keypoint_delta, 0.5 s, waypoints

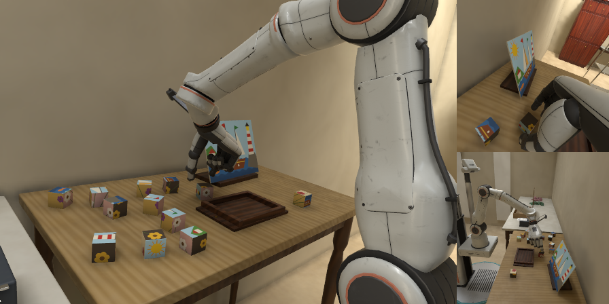R -44 267 893, -23 94 24, 70 -1 72, 39, tips 21 25 176, 21 108 178, 9 62 105, -14 57 94, -30 56 84. Base. Camera 349, 2 21 98, 99 -11 0

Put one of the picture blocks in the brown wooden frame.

R449492527593512431547512449t500500500i500500500m500500500r500500500l500500500 B500500500
